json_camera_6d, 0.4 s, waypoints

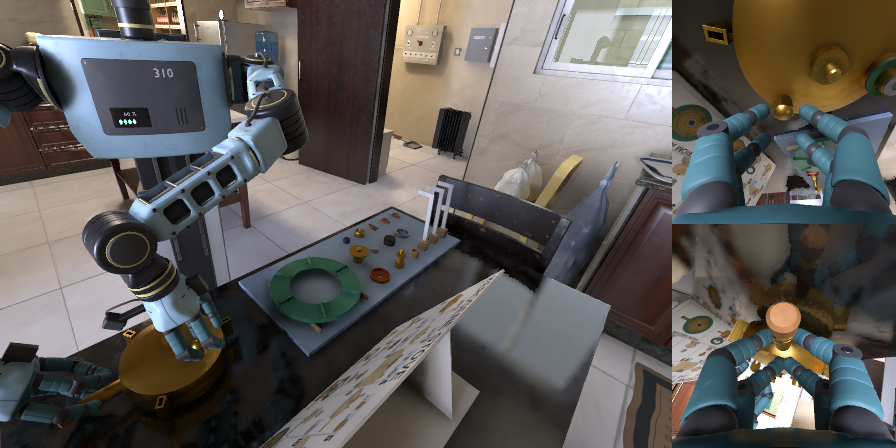R -376 257 478, 66 39 65, -67 -8 73, 15, tips 18 -16 130, 19 14 130, -19 5 131, -19 -5 131. L -217 190 514, 24 76 60, -39 -49 78, 29, tips 18 23 131, 19 -22 131, -19 -22 131, -19 22 131. Base. Camera 1302, 5 -86 -51
{"right": {"position": [-0.376, 0.257, 0.478], "rotation": [-0.338, 0.918, -0.208, -0.674, -0.082, 0.735], "gripper": 0.015, "thumb": [0.018, -0.016, 0.130], "index": [0.019, 0.014, 0.130], "middle": [-0.019, 0.005, 0.131], "ring": [-0.019, -0.005, 0.131]}, "left": {"position": [-0.217, 0.190, 0.514], "rotation": [-0.888, 0.421, -0.185, -0.394, -0.490, 0.778], "gripper": 0.029, "thumb": [0.018, 0.023, 0.131], "index": [0.019, -0.022, 0.131], "middle": [-0.019, -0.022, 0.131], "ring": [-0.019, 0.022, 0.131]}, "base": [0.000, 0.000, 0.000]}

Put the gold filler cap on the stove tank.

{"right": {"position": [-0.376, 0.257, 0.478], "rotation": [-0.339, 0.917, -0.209, -0.674, -0.082, 0.734], "gripper": 0.000, "thumb": [0.019, -0.004, 0.126], "index": [0.023, -0.007, 0.120], "middle": [-0.019, -0.017, 0.119], "ring": [-0.019, 0.017, 0.119]}, "left": {"position": [-0.185, 0.145, 0.524], "rotation": [-0.812, 0.486, -0.323, -0.539, -0.413, 0.734], "gripper": 0.038, "thumb": [0.018, 0.027, 0.131], "index": [0.019, -0.027, 0.131], "middle": [-0.019, -0.027, 0.131], "ring": [-0.019, 0.027, 0.131]}, "base": [0.000, 0.000, 0.000]}
